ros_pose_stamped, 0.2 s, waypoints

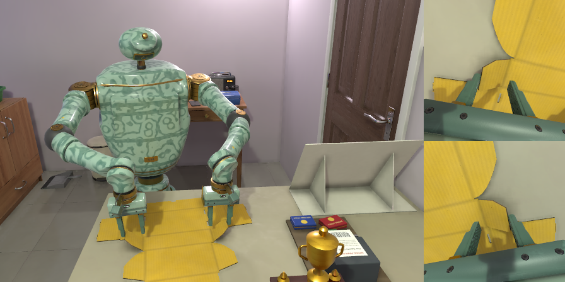R 594 -107 832, 1 6 -100, -11 -99 -6, 51. L 622 173 832, 0 -6 -100, -9 -99 6, 51. Base. Camera 1532 -89 1490, -90 24 -37, 26 96 -2
right_pose: {position: {x: 0.5936, y: -0.1066, z: 0.8320}, orientation: {x: -0.998, y: 0.055, z: -0.001, w: 0.028}}
right_gripper: {position: 0.0513}
left_pose: {position: {x: 0.6223, y: 0.1726, z: 0.8323}, orientation: {x: 0.999, y: -0.044, z: 0.000, w: 0.029}}
left_gripper: {position: 0.0505}
base: {forward: 0.0000, left: 0.0000, turn_left: 0.000}

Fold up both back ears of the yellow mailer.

right_pose: {position: {x: 0.5926, y: -0.1111, z: 0.8330}, orientation: {x: -0.997, y: 0.055, z: -0.002, w: 0.058}}
right_gripper: {position: 0.0503}
left_pose: {position: {x: 0.6228, y: 0.1776, z: 0.8326}, orientation: {x: 0.997, y: -0.044, z: -0.002, w: 0.058}}
left_gripper: {position: 0.0496}
base: {forward: -0.0001, left: 0.0002, turn_left: 0.000}
